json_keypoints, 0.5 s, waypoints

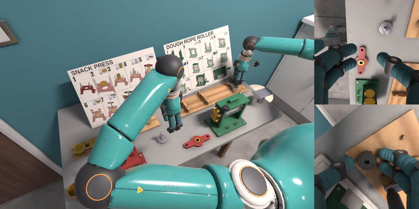R 584 -276 31, 1 0 -100, -86 50 -1, 34, tips 0 -26 146, 12 25 147, -12 25 147. L 365 284 221, -1 0 -100, 100 0 -1, 28, tips 0 23 145, 12 -22 147, -12 -22 147. Base. Camera 54 446 726, 61 -24 -75, -41 -91 -5
{"right": {"points": [582.8, -275.9, 151.1, 607.3, -289.3, 31.3, 560.8, -262.1, 30.9], "thumb": [0.0, -25.9, 145.7], "index": [11.5, 25.3, 146.7], "middle": [-11.5, 24.8, 146.9]}, "left": {"points": [366.7, 283.3, 341.3, 388.9, 283.5, 220.9, 341.2, 283.5, 221.6], "thumb": [0.0, 23.1, 145.4], "index": [11.5, -21.6, 146.8], "middle": [-11.5, -21.9, 146.9]}, "base": [0.0, 0.0, 0.000]}

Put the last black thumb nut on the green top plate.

{"right": {"points": [582.3, -276.0, 148.5, 601.9, -286.4, 28.7, 565.4, -265.2, 28.3], "thumb": [0.0, -19.9, 145.7], "index": [11.5, 20.3, 146.7], "middle": [-11.5, 18.8, 146.9]}, "left": {"points": [366.9, 283.2, 341.0, 389.3, 283.4, 220.7, 341.1, 283.4, 221.4], "thumb": [0.0, 23.7, 145.4], "middle": [-11.5, -22.5, 146.8]}, "base": [-0.2, -0.2, 0.000]}
